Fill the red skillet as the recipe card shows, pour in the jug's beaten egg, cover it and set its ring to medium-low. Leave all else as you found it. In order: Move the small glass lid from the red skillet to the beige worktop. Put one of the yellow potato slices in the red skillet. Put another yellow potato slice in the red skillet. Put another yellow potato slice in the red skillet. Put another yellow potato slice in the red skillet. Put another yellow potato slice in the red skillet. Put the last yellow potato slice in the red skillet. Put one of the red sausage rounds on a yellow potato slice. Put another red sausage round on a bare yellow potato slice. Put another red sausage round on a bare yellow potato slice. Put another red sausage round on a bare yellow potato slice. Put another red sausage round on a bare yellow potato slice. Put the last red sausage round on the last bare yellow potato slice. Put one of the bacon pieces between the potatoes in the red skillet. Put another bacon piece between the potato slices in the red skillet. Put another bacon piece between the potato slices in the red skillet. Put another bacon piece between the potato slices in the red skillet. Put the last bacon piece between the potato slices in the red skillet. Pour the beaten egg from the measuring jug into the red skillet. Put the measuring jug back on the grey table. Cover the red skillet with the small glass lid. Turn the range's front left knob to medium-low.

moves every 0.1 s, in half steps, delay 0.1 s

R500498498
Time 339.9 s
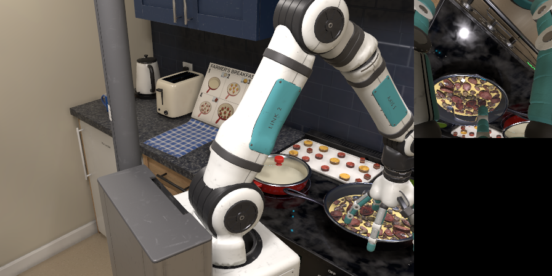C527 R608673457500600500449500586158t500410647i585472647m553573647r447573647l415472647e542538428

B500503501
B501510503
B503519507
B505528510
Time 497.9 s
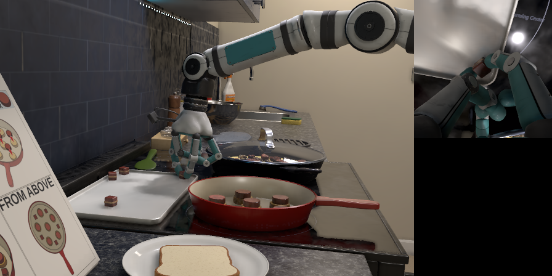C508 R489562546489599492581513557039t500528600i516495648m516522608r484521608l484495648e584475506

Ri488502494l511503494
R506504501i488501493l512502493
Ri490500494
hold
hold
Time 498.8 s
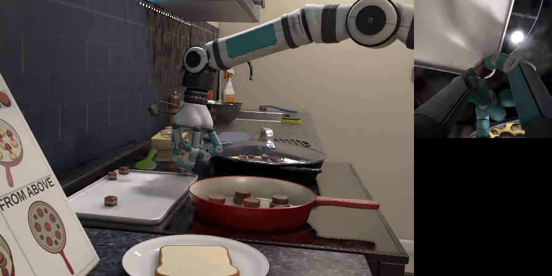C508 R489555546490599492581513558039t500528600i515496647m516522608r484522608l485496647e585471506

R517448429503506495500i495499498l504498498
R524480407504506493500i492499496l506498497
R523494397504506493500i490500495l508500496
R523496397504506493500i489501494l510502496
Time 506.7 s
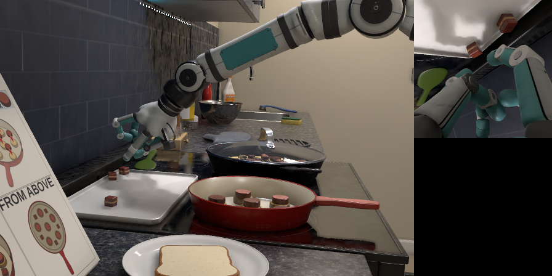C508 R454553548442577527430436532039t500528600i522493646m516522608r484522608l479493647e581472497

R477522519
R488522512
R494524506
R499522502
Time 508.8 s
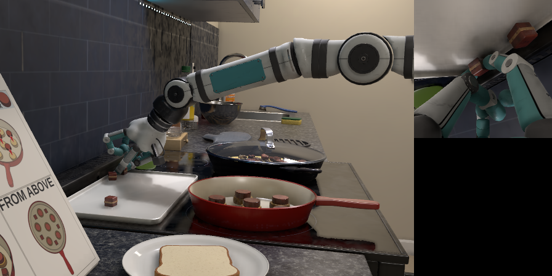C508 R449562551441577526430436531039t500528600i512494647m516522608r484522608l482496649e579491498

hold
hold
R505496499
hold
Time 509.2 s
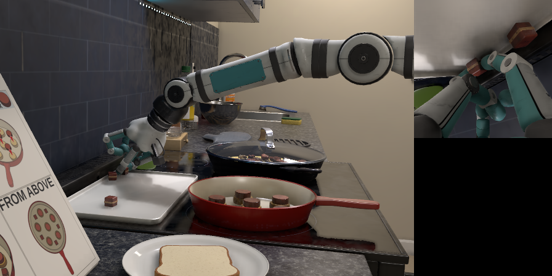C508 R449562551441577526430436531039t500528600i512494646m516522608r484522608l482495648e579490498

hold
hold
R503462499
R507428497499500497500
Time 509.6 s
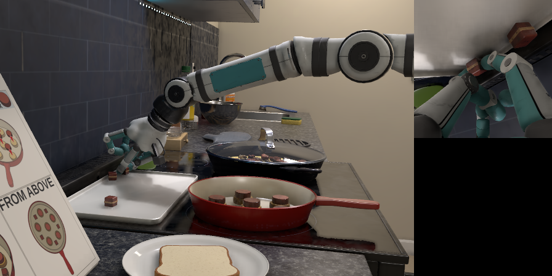C508 R449559551441577526430436531039t500528600i512493646m516522608r484522608l482494648e579488498

R520416486499498495500
R534426474497496493500
R546446462496496491500
R560478452496496488500
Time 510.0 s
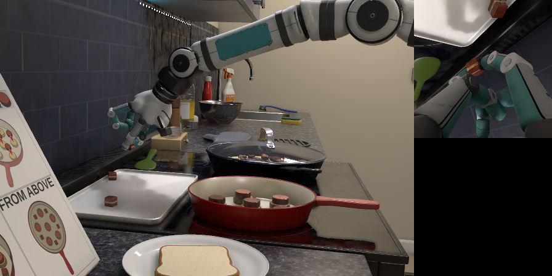C508 R456544546445580524426440531039t500528600i512493646m516522608r484522608l481494648e582465496

R569496444496494488500
R576498436496494488500
R581496432494494487500
R584498431493492484500
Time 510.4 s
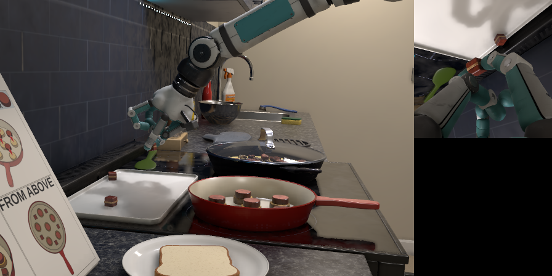C508 R472543532451585519420447529039t500528600i512493646m516522608r484522608l481494648e590445490

R583500433493492484500
R581500432493492484500
R582498430494494482500
R582498430494494482500
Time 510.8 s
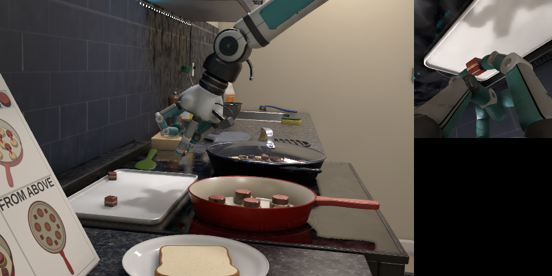C508 R490543516460591513413458527039t500528600i512493646m516522608r484522608l481494648e599432484

R581498432496492484500
R581500432496492484500
R582500430494492482500
R581500432496494484500
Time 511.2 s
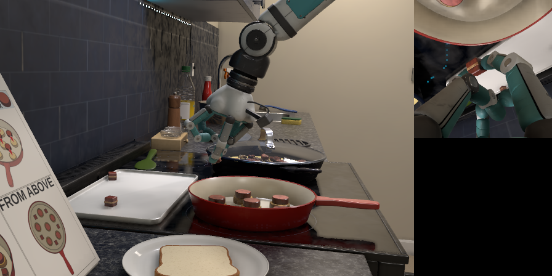C508 R509544501470595508407469523039t500528600i512493646m516522608r484522608l481494648e607423478

R581500432495494485500
R581500432495494485500
R580498434497494486500
R576500436498494487500
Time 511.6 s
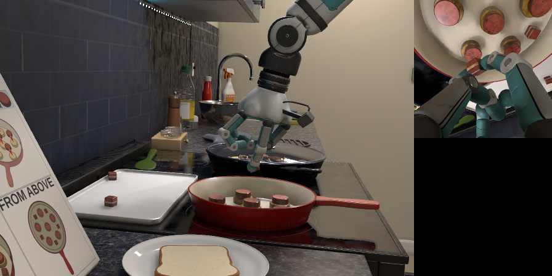C508 R527544485480598504404479519039t500528600i512493646m516522608r484522608l481494648e616416472

R569508444497494489500
R550524460498496492500
R531534476499498495500
R515522490
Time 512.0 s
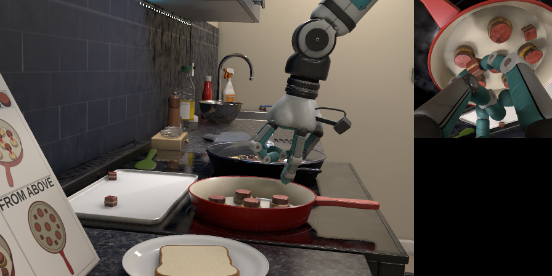C508 R538549476486599503402485516039t500528600i512493646m516522608r484522608l481494648e619414469

R505504499498500499500
hold
hold
hold
hold
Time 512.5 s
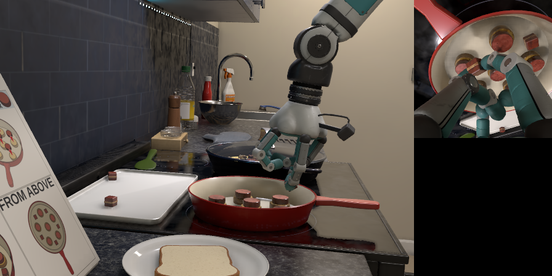C508 R539549475486599503402486516039t500528600i512493646m516522608r484522608l481494648e619414469

R499500502
hold
R501498503
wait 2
R505516503
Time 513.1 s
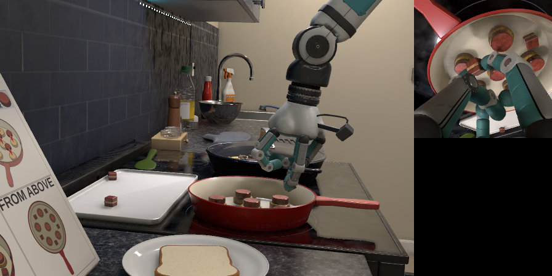C508 R538550475486599503402486516039t500528600i512493646m516522608r484522608l481494648e618415469

R508536502
R508540502
R505534503
R503526502499500502500
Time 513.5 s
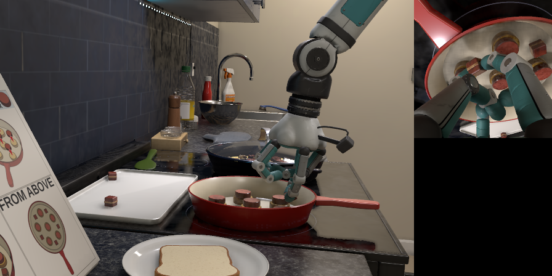C508 R539557476487599503402486516039t500528600i512493646m516522608r484522608l481494648e613418470

R503520502
R503510502
hold
hold
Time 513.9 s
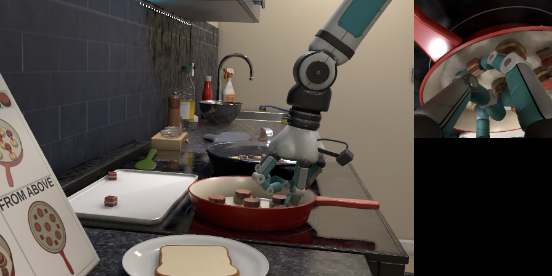C508 R539561476486599502402486516039t500528600i512493646m516522608r484522608l481494648e612419470

R502498501
Ri507498500l501500500
Rl501500500
Ri507498500l500501500
Ri508497500l499500500
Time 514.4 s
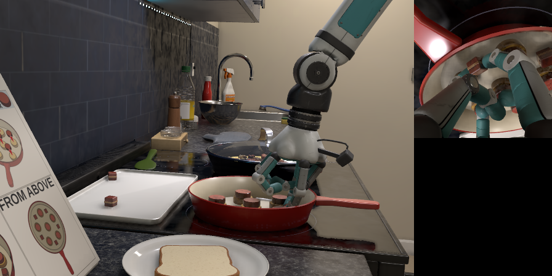C508 R539561476486599502402486516039t500528600i517492646m516522608r484522608l482494649e612419470

Ri504499500l499499499
Ri501501500l499499499
hold
Rl499500500
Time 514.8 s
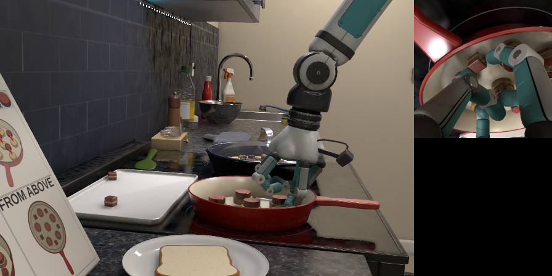C508 R539561476486599502402486516039t500528600i521491646m516522608r484522608l481494648e612419470

hold
Rl499499500
Ri500501500l498499499
hold
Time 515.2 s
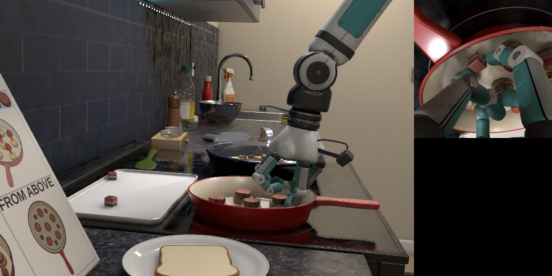C508 R539561476486599502402486516039t500528600i521492646m516522608r484522608l480494647e612419470

hold
hold
R502466501
R498434503
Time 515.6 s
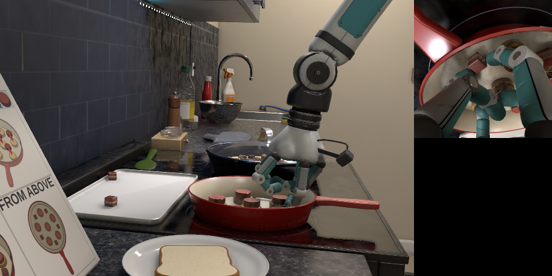C508 R539558476486599502402486516039t500528600i521493646m516522608r484522608l479493647e613418470

R482426517501498505500
R460436532501494510500
R437460546502494513500
R425486558502494515500
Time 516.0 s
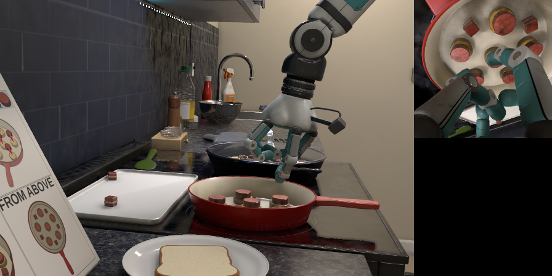C508 R530545482479598503403479513039t500528600i521493646m516522608r484522608l479493647e618415471

R422500560501494517500
R420500559502492520500
R422500560502492520500
R422498560502492520500
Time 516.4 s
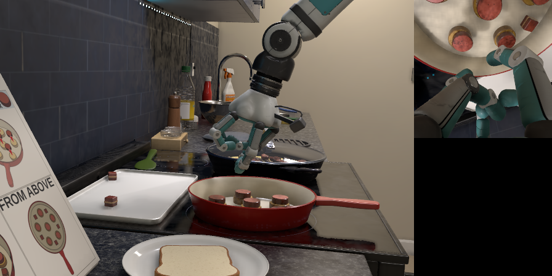C508 R514545493468595502406468508039t500528600i521493646m516522608r484522608l479493647e612419476

R422500560501492522500
R422500560501492522500
R422500560501492522500
R422500560501492522500
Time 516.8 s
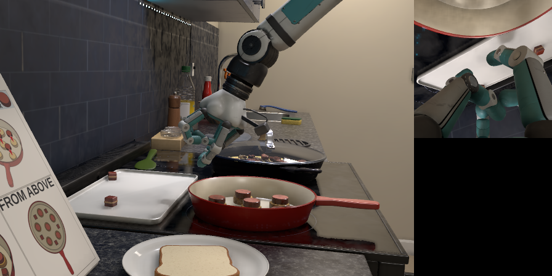C508 R493545508453588500412453501039t500528600i521493646m516522608r484522608l479493647e601429484

R422500560501492522500
R420500559499492521500
R420500559499492521500
R423504558500494519500
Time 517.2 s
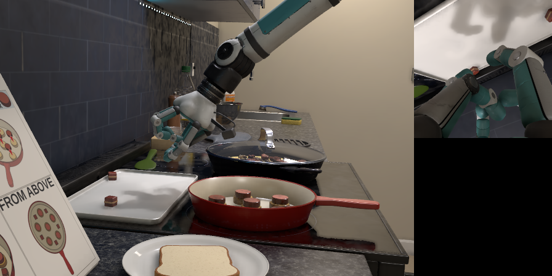C508 R474546521441581496420441496039t500528600i521493646m516522608r484522608l479493647e593442492

R428512553500494516500
R433520548498494515500
R443524540499496513500
R457524532500498512500
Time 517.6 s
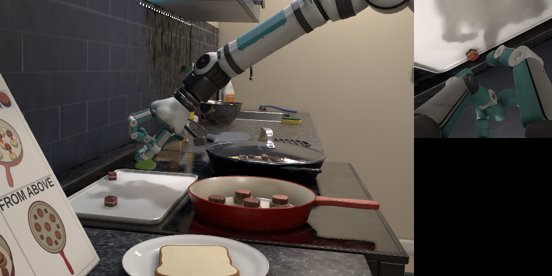C508 R459550532433574493426433493039t500528600i521493646m516522608r484522608l479493647e586460499

R478514517
R495504504
hold
hold
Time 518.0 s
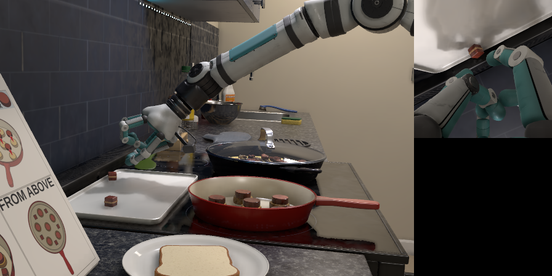C508 R456552534431572493428431493039t500528600i521493646m516522608r484522608l479493647e584465501

hold
hold
R501498498
R502498497
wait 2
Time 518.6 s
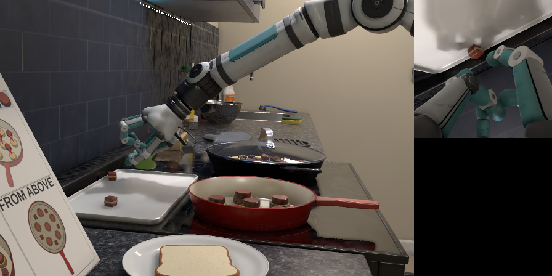C508 R456552534431572493428431493039t500528600i521493646m516522608r484522608l479493647e584465500

hold
R484504504
R464510509
R461516507
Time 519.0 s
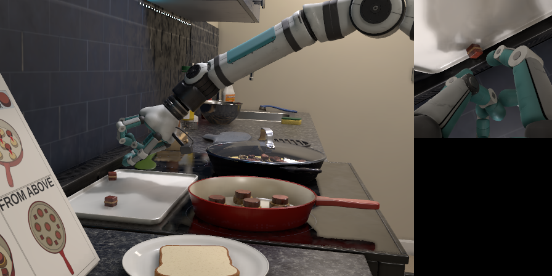C508 R452553535431572493428431493039t500528600i521493646m516522608r484522608l479493647e582472501

R468518506
R481522505
R491524504
R497522501
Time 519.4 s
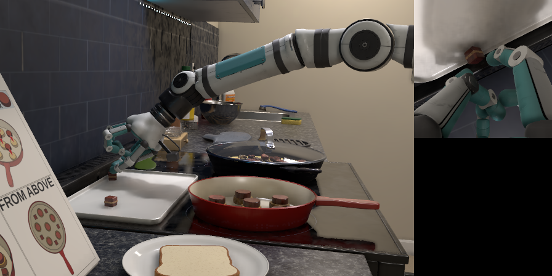C508 R446559536431572493428431493039t500528600i521493646m516522608r484522608l479493647e580487501

R501518498
R503508499
R504502500499498502500
hold
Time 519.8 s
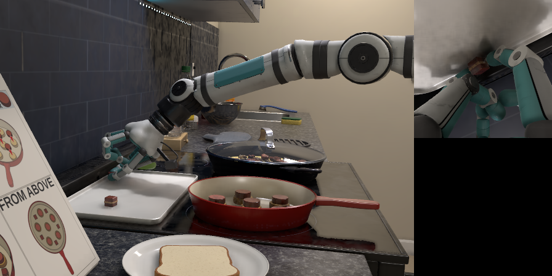C508 R446562536431572492428431493039t500528600i521493646m516522608r484522608l479493647e580491501

hold
hold
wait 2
R505496499
hold
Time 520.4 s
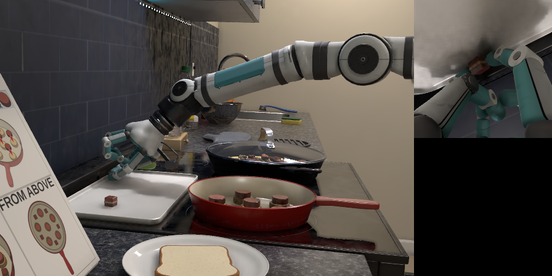C508 R446562536431572492429430493039t500528600i521493646m516522608r484522608l479493647e580491501

hold
hold
Ri493503500l507502500
hold
Rl507502500
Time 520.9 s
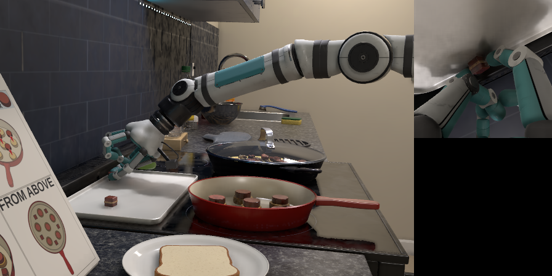C508 R446561536431572492429430493039t500528600i520493646m516522608r484522608l480493647e580490501

Ri496501500
Ri494501499l507502498
Ri491502498l509503497
Ri489502497l511503495
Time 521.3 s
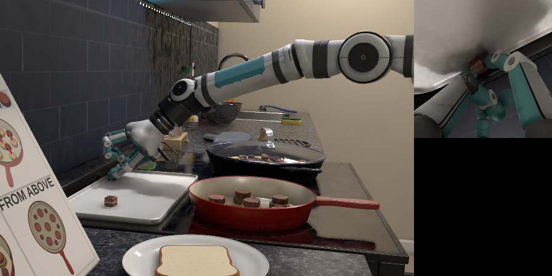C508 R446561536431572492429430493039t500528600i516496648m516522608r484522608l484495648e580490501

Ri487501495l512503494
Ri486500493l512502493
Ri489497495l511501494
hold
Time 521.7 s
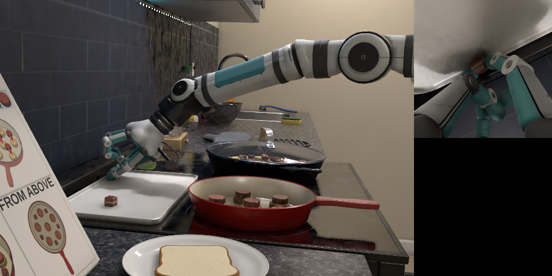C508 R446561536431572492429430493039t500528600i515497649m516522608r484522608l485496648e580490501

hold
R504466500501500498500
R505434499502496497500
R517416491501488494500
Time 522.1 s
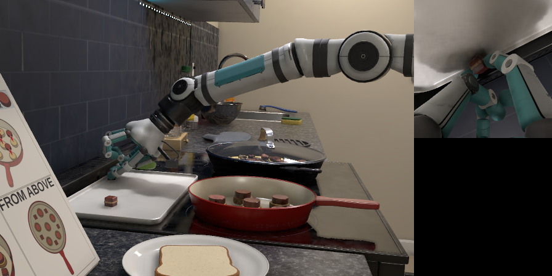C508 R446557536431572492428431492039t500528600i515494649m516522608r484522608l486496647e580485501

R533422485502482489500
R552444475503480488500
R566476468504480486500
R577492462504478486500
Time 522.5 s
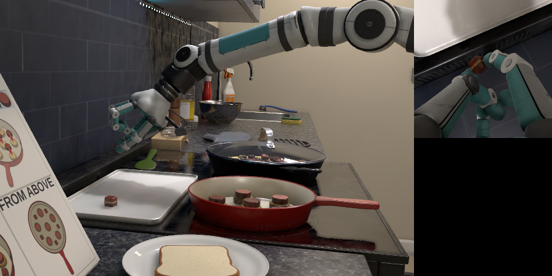C508 R454543532439578485425437481039t500528600i515494649m516522608r484522608l486496647e584466500

R584496457505474484500
R588498455506470483500
R588498455507470481500
R588498455509470482500
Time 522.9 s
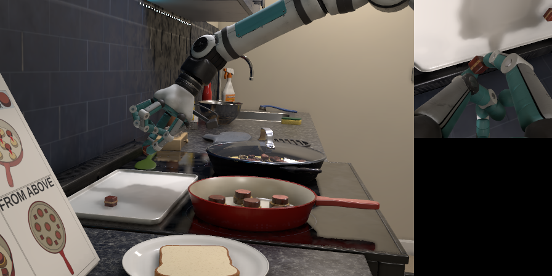C508 R473543522452585478424447463039t500528600i515494649m516522608r484522608l486496647e591449497

R588498455509470482500
R588500455509468482500
R588500455509468485500
R588500455511470486500
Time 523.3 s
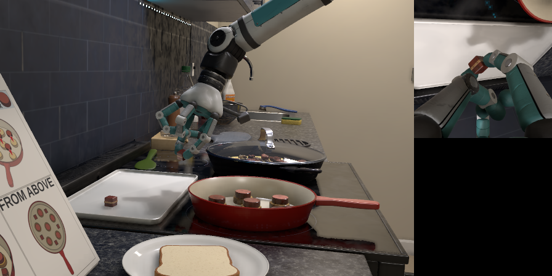C508 R492543512468591475429459443039t500528600i515494649m516522608r484522608l486496647e597437492

R589498453511472486500
R589498453512472488500
R588500455511472490500
R584502457510476492500
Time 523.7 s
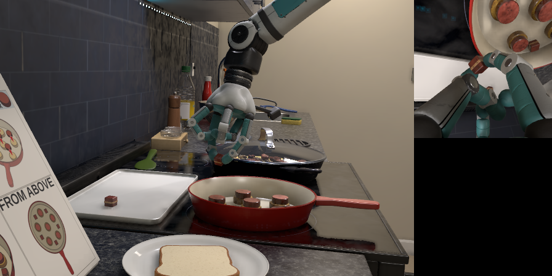C508 R512543502481596478440471425039t500528600i515493649m516522608r484522608l486496647e606426486

R579502462510480492500
R566512468507484492500
R545530476503488495500
R526530488502492497500
